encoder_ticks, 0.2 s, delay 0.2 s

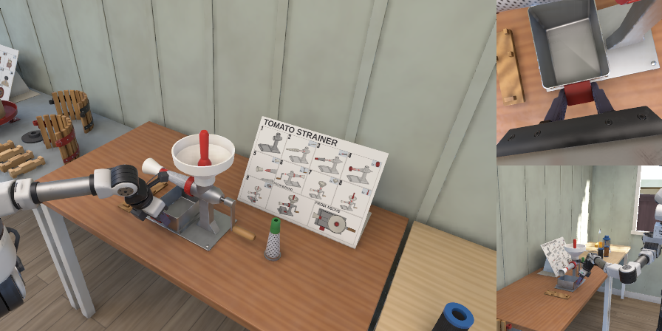R joints -79 78 96 123 121 73 -45, 718 112 54, 42 -1 -91, -2 -100 0, 44. Torso joints 655. Base. Camera 154 -513 814, 71 41 -57, 52 -85 4
1146,2934,3143,3443,3425,2880,1533,44,655,0,0,2048

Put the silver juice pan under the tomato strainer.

1148,2935,3142,3441,3422,2882,1534,66,655,0,0,2048
